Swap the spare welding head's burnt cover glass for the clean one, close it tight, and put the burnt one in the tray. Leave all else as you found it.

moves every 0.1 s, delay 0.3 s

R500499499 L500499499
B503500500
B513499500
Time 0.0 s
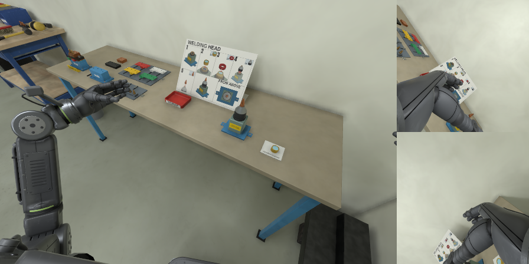C548 R611560305437483575573517566081t513490603i518589604m503590605r489590602l476588586e595611203 L449560346599492512511488401080t513510603i518411604m503411605r489410602l476412586e414613262 E509548

B525499500
B537498500
L501503506 B547498500
B555497500
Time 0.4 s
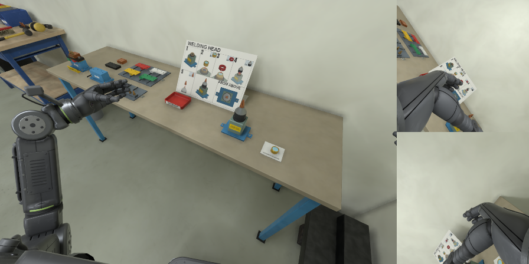C548 R611559306437482575573516566081t513490603i518589604m503590605r489590602l476588586e595611204 L450559347599491512511488401080t513510603i518411604m503411605r489410602l476412586e415613263 E509548

R500501501 B559497500
B560497500
B557498500
B552498500
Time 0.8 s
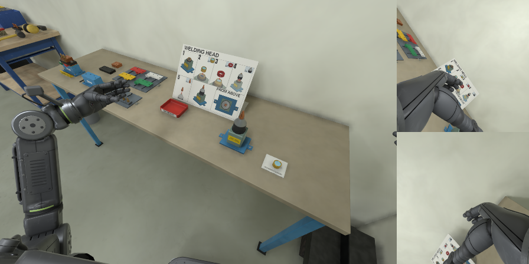C548 R611560305437483575573517566081t513490603i518589604m503590605r489590602l476588586e595611200 L449560346599492512511488401080t513510603i518411604m503411605r489410602l476412586e414613260 E509548

B544498500
B534498500
B521499500
B509500500
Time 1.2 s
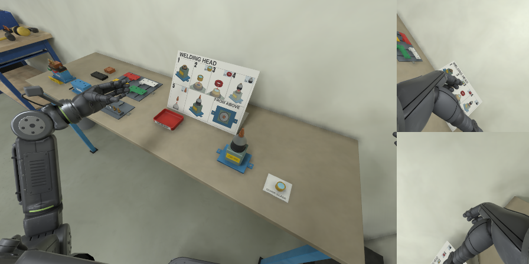C548 R611560305436483575573517566081t513490603i518589604m503590605r489590602l476588586e594611200 L449560346599492512511487401080t513510603i518411604m503411605r489410602l476412586e414613259 E509548

hold
hold
hold
hold
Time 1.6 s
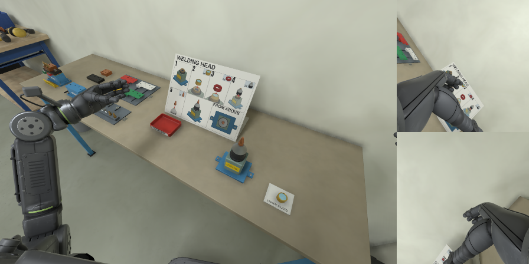C548 R610560304436483575573517566081t513490603i518589604m503590605r489590602l476588586e594611201 L449560345599492512511488401080t513510603i518411604m503411605r489410602l476412586e414613261 E509548

hold
hold
hold
hold
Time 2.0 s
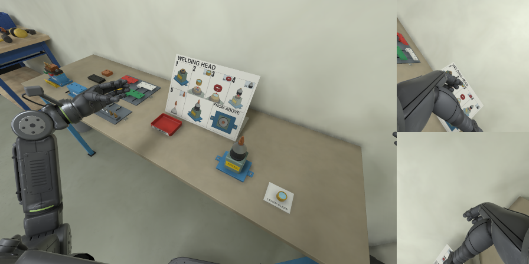C548 R611560305437483575573517566081t513490603i518589604m503590605r489590602l476588586e595611203 L449560346599492512511488401080t513510603i518411604m503411605r489410602l476412586e414613262 E509548

E491498
E469495
E447491
E439489
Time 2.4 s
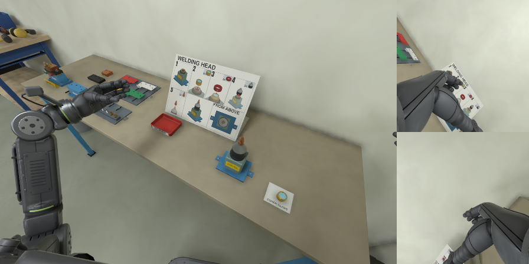C548 R611560305436483575573517566081t513490603i518589604m503590605r489590602l476588586e595611203 L449560346599492512511488401080t513510603i518411604m503411605r489410602l476412586e414613263 E509548

E453492
hold
hold
hold
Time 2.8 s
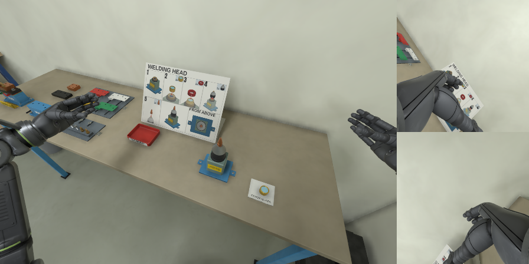C546 R594561324423483562559517579081t513490603i518589604m503590605r489590602l476588586e599611221 L428560333595492531530488405080t513510603i518411604m503411605r489410602l476412586e410613244 E498546

hold
hold
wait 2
Rr500499500
Ri501500500r500485501l500495502
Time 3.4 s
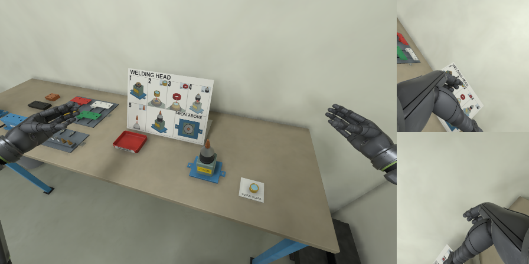C545 R588561329419483557554517582081t513490603i518589604m503590605r489590602l476588586e599611227 L422561328593492537536488407080t513510603i518411604m503411605r489410602l476412586e409614238 E494545

Ri502500500m501500500r501459492l502472506
Rm502500500r502447467l506450491
Rr502462457l506452467
Rl502474462
Rr501498485l501494475
Rr500499494l501501489
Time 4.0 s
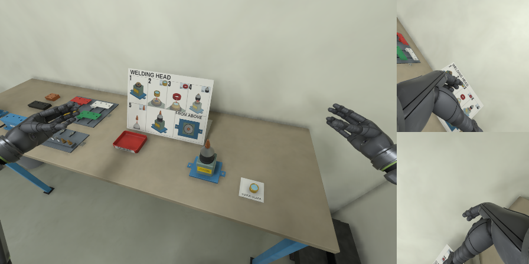C545 R588561329419483557554517582081t513490603i519589604m504590605r490549593l480559591e599611227 L422561328593492537536488407080t513510603i518411604m503411605r489410602l476412586e409614238 E494545

Rr500500495
Li499500500m500504500r500501500
Rr500500499 Li498500500m500524497r500515501l500505502
Li496500500m501545480r500540492l503528506
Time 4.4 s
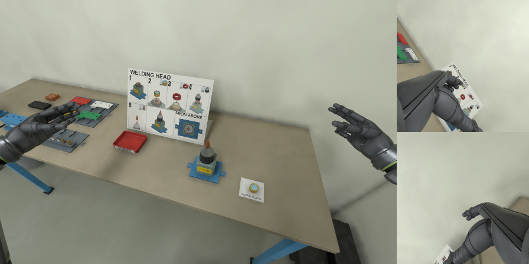C545 R588561329419483557554517582081t513489603i520589604m505590605r492533559l482532553e599611226 L422561328593492537536488407080t513510603i518411604m503411605r489410602l476412586e409614238 E494545

Li496500500m501545466r502553468l506550491
Lm501527462r502539454l506548467
Lm501510476l502528462
Ll501505473
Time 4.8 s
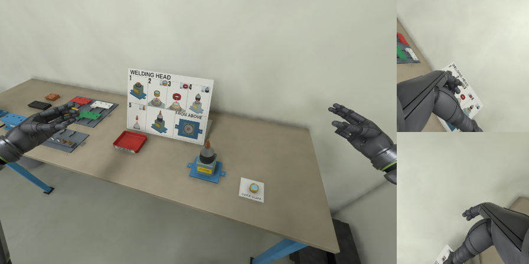C545 R588561329419483557554517582081t513489603i520589604m505590605r492533556l482533550e599611227 L422561328593492537536488407074t513510603i516411604m504436601r489428602l477421589e409614238 E494545

Lm500501497l501499492
R499500499500500499500t500502501i500495501m500498500 L501500499500500501500t500498501i500502501r500500498l501499496
R489503501500498495500t500505501i500493501m500495500 L507507501501501506500t500493501i500508501m500500499
R477507504499495488500 L515515503502503513500t500489501i500512501
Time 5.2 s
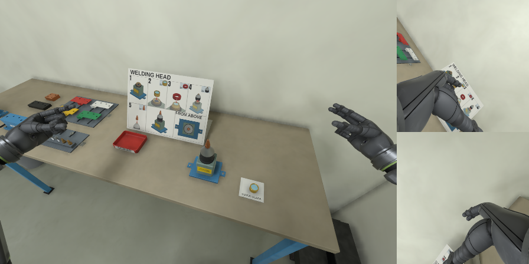C545 R588561329419483557554517582081t513489603i520589604m505590605r492533556l482533550e599611227 L422561328593492537536488407060t513511603i513412604m505463564r491467557l482468554e409614238 E494545

R466511507498493482500t500505501m500495500 L523523505502504519500t500488501i500511500
R459514508497492478500t500505501i500499500m500498500r500500499 L527526506502504523500i500504500
R455515509497491477500t500515502i500493501m500494500r500500498l500500499 L529528506502504525500i500502500
R454515509498491476500t500501500i500499500m500499500r500501500l500501500 L530529506503505525500t500504499i500506500
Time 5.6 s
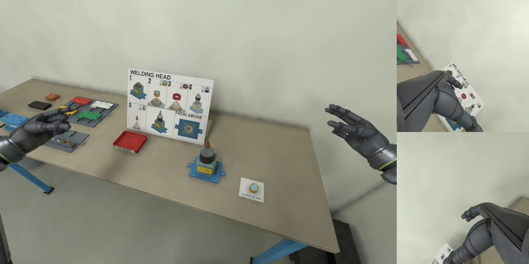C545 R585562330418487555554514583078t513494604i520582605m505586605r492533556l482533550e600611227 L424563329593496536535490407051t513506604i513421606m505464563r491467555l482467550e409614238 E494545

R453515509498490476500t500509501i500495501m500494500r500501499l500500499 L530529506503505525500t500484500i501524497m500500498r500499498l500500498
R452515509497490476500t500494499i500504500m500501500r500500501l500500501 L530529506503505525500t500498500i499500500m500499500r500499500l500500499
R452515509497491476500t500495499 L530529506502505525500t500501499m500500501r500500501
R452515509497491475500 L530529506502505525500t500504499i500488501m500500501l500500501
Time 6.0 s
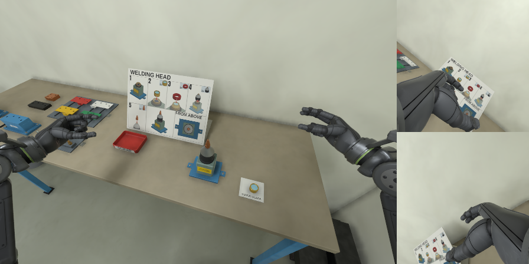C545 R571567333412509547548504588064t513503606i520578606m505581605r492533555l482533549e605608231 L433572331593520532532501405039t513497605i513427606m505464563r491467555l482467550e408613238 E494545

R452515509498491475500i500501499 L530529506502504525500t500502499i500495500
R452515509497490475500 L530529506503504525500
R452515509497491476500 L531529506503505525500t500501500
R452515509497491475500 L531529506503505525500
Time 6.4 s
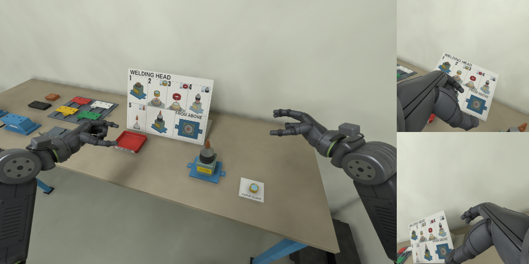C545 R555573336414534537538495592071t513498605i520582606m505581605r492533556l482533550e610603241 L443583333585545528525512404036t513495605i512428606m505463563r491466556l482467550e407612239 E494545

R448518510498491476500 L531529506503505525500
R443520511498490476500e475491567 L531530505503505525500
R441522511497490476500e472487567 L532529505503505525500
R445523510497490475500e472480564 L532530505502504525500
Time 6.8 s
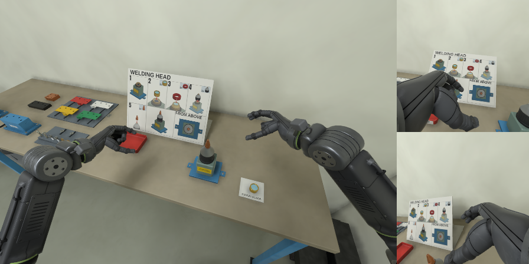C546 R540580339423558527526489596072t513497605i520582605m505582605r492533556l482533550e612598258 L452594336571566525515521403037t513495605i512427606m505463563r491466556l482467550e408612242 E494545

R454523508498491475500e475476555 L531528505502504524500
R462522506498491475500e477472549 L528526505502504522500
R472518503496495477500e485452549 L520518503502503515500
R480514502493501478500e491423552 L511509501
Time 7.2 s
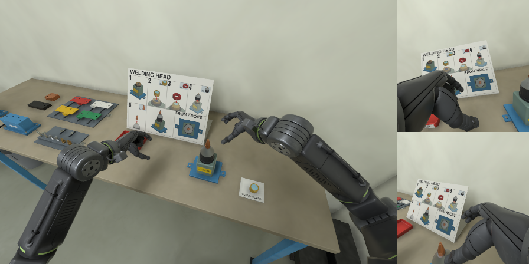C546 R522587342439577518512487598072t513497605i520582605m505582605r492533556l482533550e604594279 L462604338551583524503526404037t513495605i512427606m505463563r491466556l482467550e411613247 E494545

R488512501492507479500e490399551
R495512501491511478500e478388546
R500515501491512478500e466396536 Le502501500
R502517502491513477500e456412527
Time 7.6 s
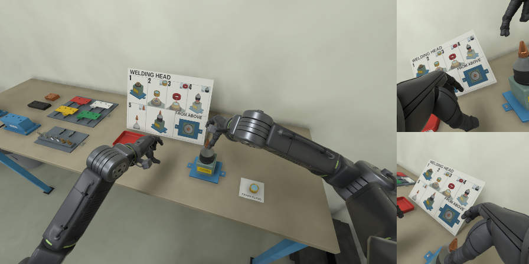C546 R511595343461591511502489599072t513497605i520582605m505582605r492533556l482533550e598581295 L469611339534591524495528404037t513495605i512427606m505463563r491466556l482467550e415614251 E494545

R503520502492511480500e454436519
R502521502494509483500e458460514
R501516501496506489500e470480509
hold
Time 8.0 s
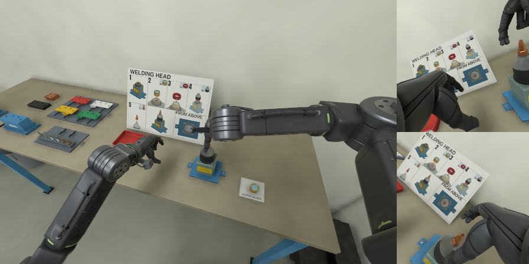C546 R510600343484599505512497599072t513497605i520582605m505582605r492533556l482533550e590547308 L469611339534591524494528404037t513495605i512427606m505463563r491466556l482467550e416614251 E494545

R501503499
hold
hold
hold
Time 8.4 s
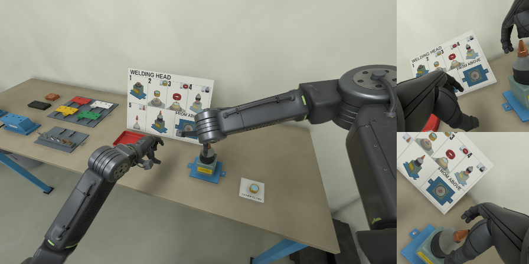C546 R511607344499600500520500598072t513497605i520582605m505582605r492533556l482533550e579538312 L469612339534591524494528404037t513495605i512427606m505463563r491466556l482467550e416614250 E494545

hold
hold
R500499498
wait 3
R500505497500508500500t500501500i500498500m500498500e487491502
R500510496500516500500t500504500i500494500m500495500e474485504
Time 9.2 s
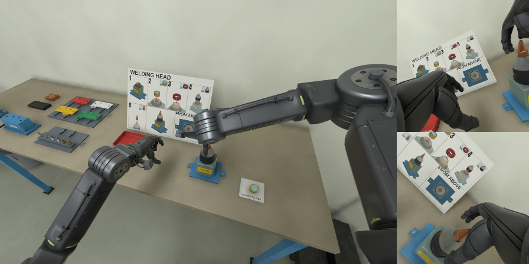C546 R511607344500600500521500598072t513497605i520582605m505582605r492533556l482533550e578538312 L469612339534591524494528404037t513495605i512427606m505463563r491466556l482467550e416614250 E494545

R500516497500523500500t500504500e465482505
R500518498501525499500t500504500i500494500m500495500e462485505
R501518499501525499500t500504500i500494500m500495500e463490504
R501516499501523499500t500504500i500494500m500495500e467494503
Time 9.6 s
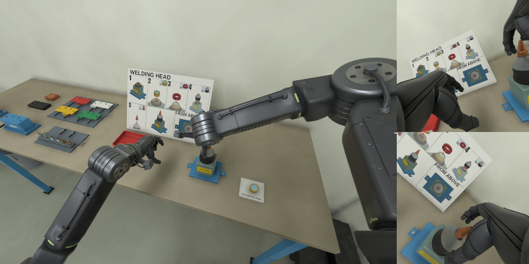C546 R511609343499600499530501595066t513499605i520578605m505579605r492533556l482533550e575535312 L469612339534591524494528404037t513495605i512427606m505463563r491466556l482467550e416614250 E494545

R501512499500518500500t500504500i500494500m500495500e474496502
R501508499500512500500t500504500i500495500m500495500e481497501
Rt500504500i500499500m500495500e489497500
Rt500504500m500495500
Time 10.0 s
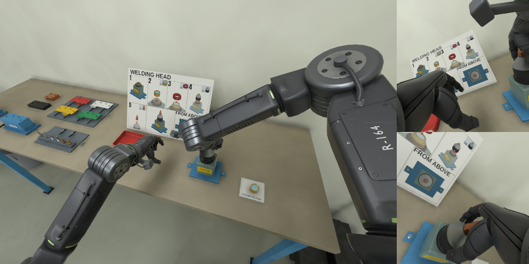C546 R512614343500600500555500584055t513504605i520571605m505573605r492533556l482533550e564531314 L469612339534591524495528404037t513495605i512427606m505463563r491466556l482467550e416614250 E494545

R500500498500501500500t500504500m501500500
Rt500504500m500501500
R500500498500499500500t501513499i500492500m500492499r500500499l500500499
R500500499500498500500t502528494i499484498m499483496r500500497l500500498e497496499
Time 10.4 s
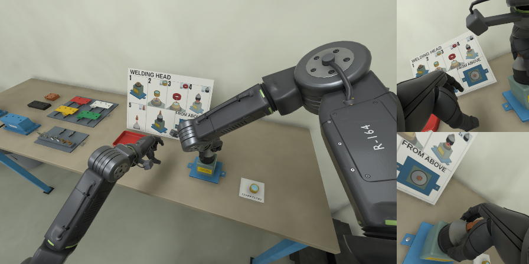C546 R511616343500600500561500579049t513508605i520570605m505569606r492533556l482533550e559530314 L469612339534591524494528404037t513495605i512427606m505463563r491466556l482467550e416614250 E494545

R500500499500496500500t503539487i498477496m499477493l501500498e498495499
R500499499500495500500l501500498e499495499
R500499499500491500500t504540486i498476495m500477493r500500498l501500498e503496499
R500499499500485500500r500500498e504491497
R500499499500467500500m500477492r500500498l500500498
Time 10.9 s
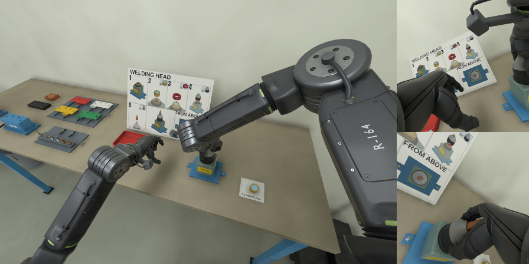C546 R511616343500600500560500580045t513511605i520568605m505568605r492533554l482533549e558529314 L469612339534591524494528404037t513495605i512427606m505463563r491466556l482467550e416614250 E494545

R499500499500449500500e540496494
R498500499499434501500t498540485m501479493r500500498l500500498e565517493
R498500498499427501500e579534489
R499499498500425501500e577537484
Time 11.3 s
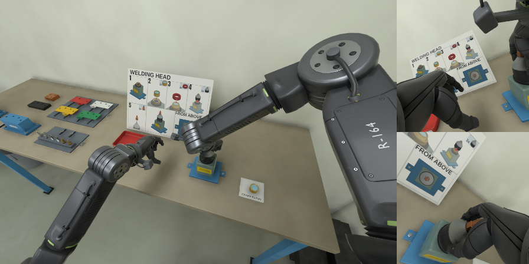C546 R511616343500600500547500588044t517511605i519568605m504566605r492533552l483533547e560527313 L469612339534591524494528404037t513495605i512427606m505463563r491466556l482467550e416614251 E494545

R500500498501426501500r500501498l500501499e561529482
R501500498501436501500e539513485
R500500497501448501500
R500500497500457502500
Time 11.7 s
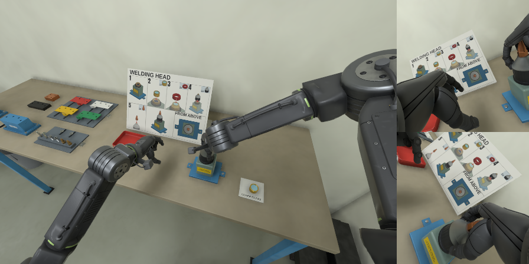C546 R511616343501600498473502596044t511511605i520568605m505568605r492533550l482533545e581533310 L469612339534591524494528404037t513495605i512427606m505463563r491466556l482467550e416614250 E494545

R500500499500461501500e492486501
R500499500500462501500t508540486m499476492r499501499l500501499
R500499500501461500500
R500499499500460501500
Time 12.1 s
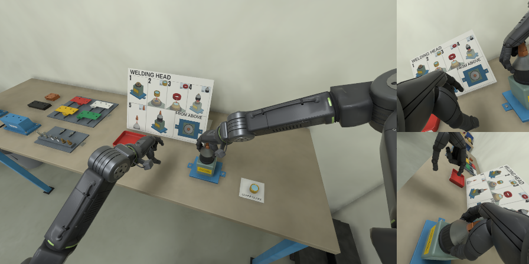C546 R511616343501600499420501560044t509512604i521567605m505568605r492534548l482534544e590534306 L469612339534591524494528404037t513495605i512427606m505463563r491466556l482467550e416614250 E494545

R500500498500454501500
R501500498499444501500t505541485m500478493r500501499e486541510
R500500498500434501500
R500500498499428501500
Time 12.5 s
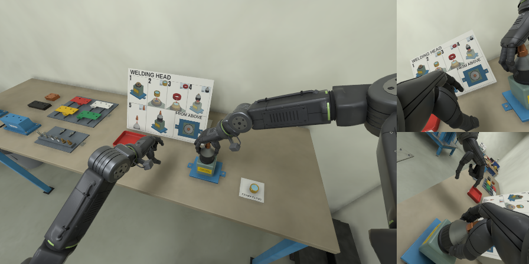C546 R511616343501600500402501521044t512511605i520567605m504567605r491535547l482535543e592540307 L469612339534591524494528404037t513495605i512427606m505463563r491466556l482467550e416614250 E494545

R500499498499437501500e451517519
R500499498499458501500
R500499497500479500500
hold
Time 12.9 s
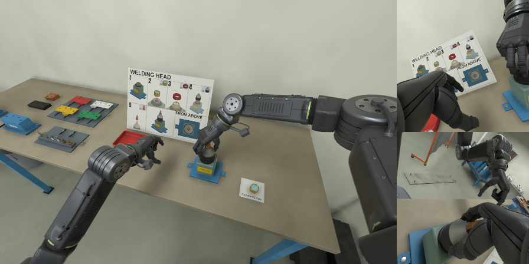C546 R511616343501600501410501456044t513511605i520567605m504567605r491536547l482535543e586552310 L469612339534591524495528404037t513495605i512427606m505463563r491466556l482467550e416614250 E494545

hold
hold
R501500498500502499500t503535490i498483496m500484495
R501500498500504499500t501514498i499493499m500494498
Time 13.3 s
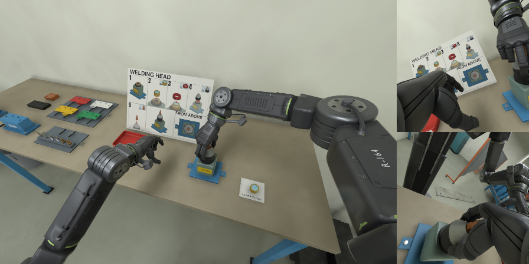C546 R511616343499600500432500426044t513510605i520566605m504566605r491536547l482535543e577554313 L469611339534591524494528404037t513495605i512427606m505463563r491466556l482467550e416614250 E494545

R501500498500506500500t500499500i500501500m500501500
R501499499500507500500m500501500
R501499499500508500500t501499500i500502500m500502500
R501499499500513500500t501499500i500502500m500502500
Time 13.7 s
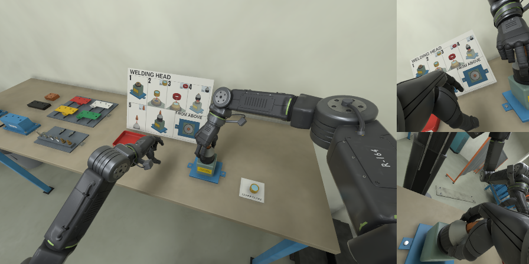C546 R511616343500600500431500428045t512509604i520567605m504566605r491536547l482535543e577554313 L469611339534591524494528404037t513495605i512427606m505463563r491466556l482467550e416614250 E494545

R501500499500528500500t501496500i500505500m500505500r500500501l500500501e522494492
R501500499500545500500t501493500i500508500m501508500r500500503l500500502
R501499499500558500500t500497500i500505500m501506500r500499503l500499502
R500498499501563500500i500501500m501502500r500499505l501498504e531473485
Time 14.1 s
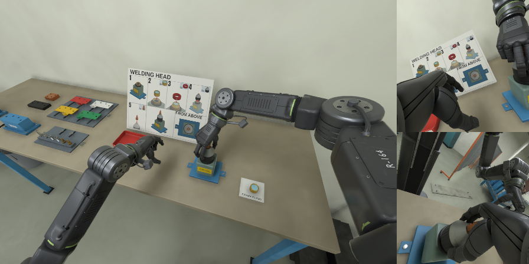C546 R511616343500600500423500436051t513506604i520569605m504569605r491536547l482535543e579553312 L469611339534591524494528404037t513495605i512427606m505463563r491466556l482467550e416614250 E494545

R500498498501558501500t500502500m500499500l500499503
R499498498501551502500t500502500r500500503l500500503e503454494
R499499498500545502500m500499500r500500502l500500502e490450498
R499499498500540501500e488459499
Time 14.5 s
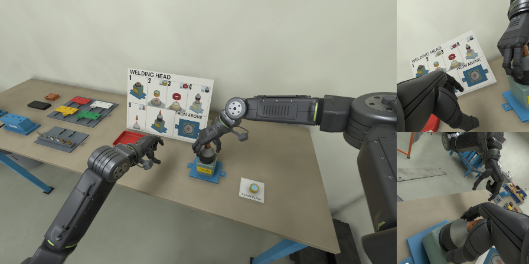C546 R511616343502600500400502492060t513502604i520575605m505575605r492534551l482533546e590549308 L469611339534591524494528404037t513495605i512427606m505463563r491466556l482467550e416614250 E494545

R499499497499538501500r500500502e498489499
R499498497500537501500l500500501e510518498
R500498499501542501500
R501498501501550500500r500499501
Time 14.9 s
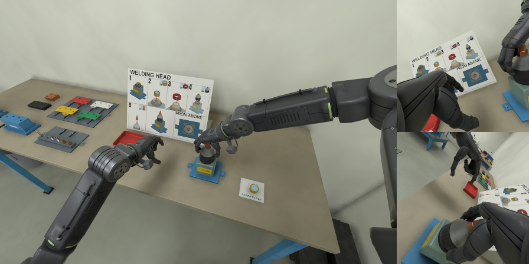C546 R512617343501600500409501542058t513504604i520574605m505574605r492534554l482533549e590534307 L469612339534591524494528404037t513495605i512427606m505463563r491466556l482467550e416614250 E494545

R500498501502559501500
R499498501502564500500e474515515
R498499500502566500500e456501520
R499499499501566500500e442481520
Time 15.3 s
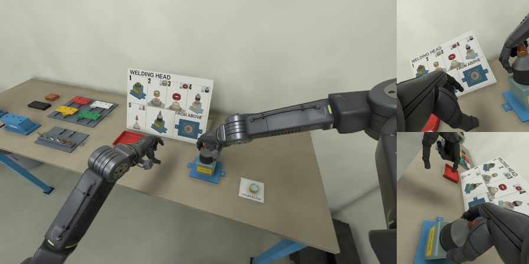C546 R511616343501600498439502579058t513504604i520574605m505574605r492534555l482533550e592540306 L469612339534591524494528404037t513495605i512427606m505463563r491466556l482467550e416614250 E494545

R499499499501566499500e429467518
R500499499501566498500e421458511
R501498500501566498500e420459504
R501498499500567498500e423467498
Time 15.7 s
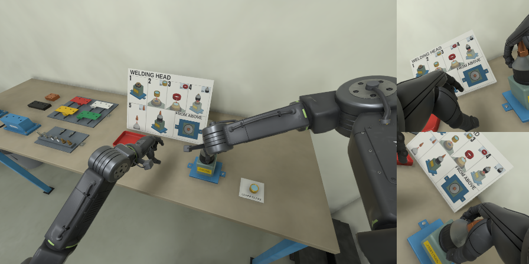C546 R511616343499600499508501600058t513504604i520574605m505574605r492533556l482533550e582542311 L469612339534591524494528404037t513495605i512427606m505463563r491466556l482467550e416614250 E494545

R501497499500559499500e436476494
R500497499500540499500
hold
hold
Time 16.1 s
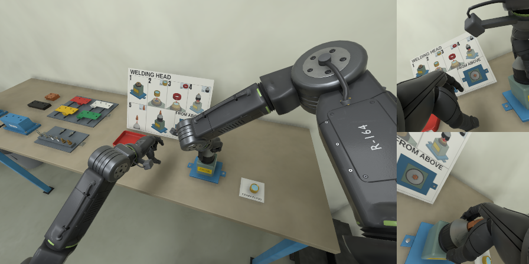C546 R512617343499600500573501569058t513504604i520574605m505574605r492533556l482533550e558530314 L469612339534591524495528404037t513495605i512427606m505463563r491466556l482467550e416614250 E494545

R501499499500502500500
hold
hold
R500499499500499500500t500502500i500499500m500498500e496497499
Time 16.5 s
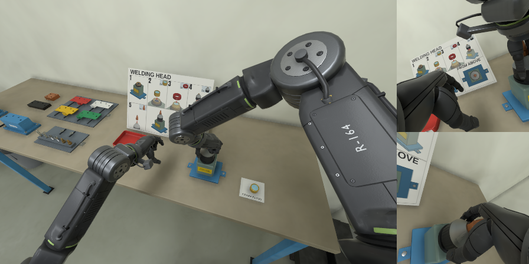C546 R511616343500600500588500548058t513504604i520574605m505574605r492533556l482533550e548527313 L469611339534591524494528404037t513495605i512427606m505463563r491466556l482467550e416614250 E494545

R501499499500497500500t500505500i500495500m500495500e495495498
R501499499500496500500t500505500m500495500e496494498
R501500498500495500500t499505500i500495500m500495500
R501500499500495500500t499505500i499500500m500498500
R501499499500495500500t500505500i500501500m500500499
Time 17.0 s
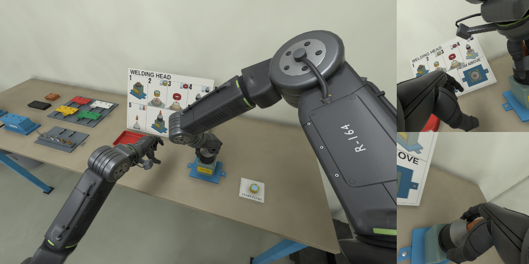C546 R511616343500600500588500548055t513505604i520573605m505572605r492533556l482533550e547526312 L469612339534591524494528404037t513495605i512427606m505463563r491466556l482467550e416614250 E494545

R500499499500493500500t500502500i500499500m500498500
R500499499500488500500t500509499i500495500m500495499r500500498l501500499
R501500499500470500500t500516498i499491499m500491498l501500498
R501500499500450500500t500518497i499490499m500489498r500500497e535496500
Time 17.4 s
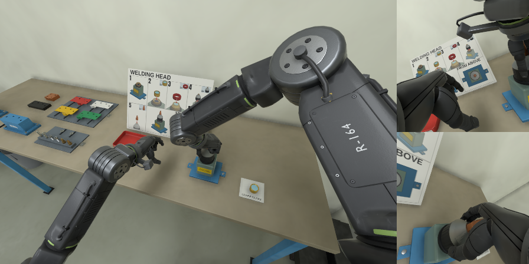C546 R511616343500600500585500553048t513510605i520571605m505570605r492533556l482533550e547525312 L469612339534591524494528404037t513495605i512427606m505463563r491466556l482467550e416614250 E494545

R501499499500435500500t501518497i499490499m500489498l501500498e552500500
R500499498500428500500t501519497r500500498l500500498e571513500
R500499498500427501500r500500498e582529497
R500500498500426501500r500500498l500500498e588540491
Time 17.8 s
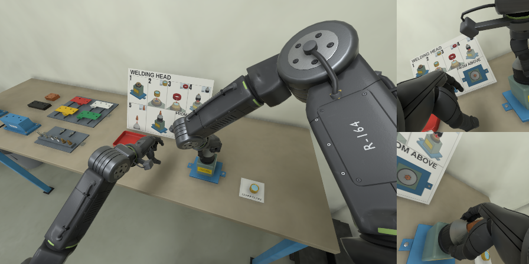C546 R511616343500600500567500574046t513511604i520569605m505569605r492533554l482533548e551523312 L469612339534591524494528404037t513495605i512427606m505463563r491466556l482467550e416614250 E494545

R501499499500426501500e581542485
R501500499501428501500r500500498l500501498e562532483
R501499499501438501500
R500500498501450502500
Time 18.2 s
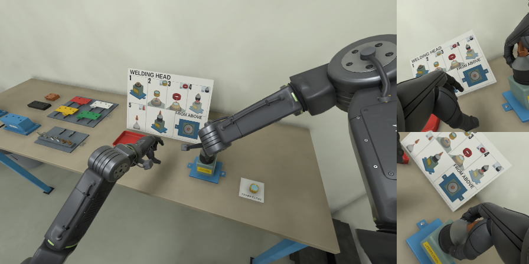C546 R511616343501600498493502600045t512511604i520569605m504569605r492533551l482533546e574529311 L469612339534591524494528404037t513495605i512427606m505463563r491466556l482467550e416614250 E494545

R500500498500460502500r500501498l500501499e495481498
R500500499500465501500e491483500
R500499500500465501500
R500499500500463501500
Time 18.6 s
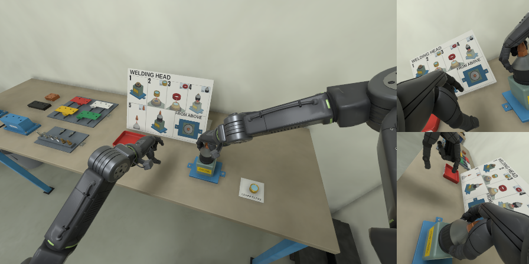C546 R511616343502600500428501569045t512511604i520569605m504569605r492533549l482534544e590535307 L469612339534591524494528404037t513495605i512427606m505463563r491466556l482467550e416614250 E494545

R500499500500460501500
R500500499499455501500m501490498r500501499l500500499
R500500499499445501500e490544509
R500500498499436501500
